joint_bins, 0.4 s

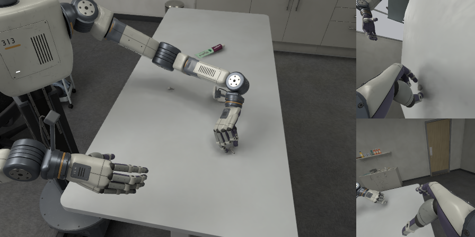R joints 55 32 -53 96 -113 39 -130, 619 17 195, -4 79 -61, 96 20 20, 96, tips 15 -12 123, 21 106 124, 4 106 125, -13 107 122, -28 104 102. L joints 44 43 -23 56 92 -74 -119, 665 400 18, 56 -4 -82, 6 100 0, 18, tips 15 -23 124, 15 -70 125, 6 -43 74, -10 -40 66, -21 -39 60. Torso joints 752. Base. Camera 1022 -173 745, -55 49 -68, 67 75 1

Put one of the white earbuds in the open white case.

128 128 128 128 128 128 128 255 128 128 128 128 128 128 128 128 128 128 128 128 128 128 128 131 124 127 121 127 129 124 49 128 128 128 128 128 128 128 128 128 128 128 128 128 128 128 128 128 128 128
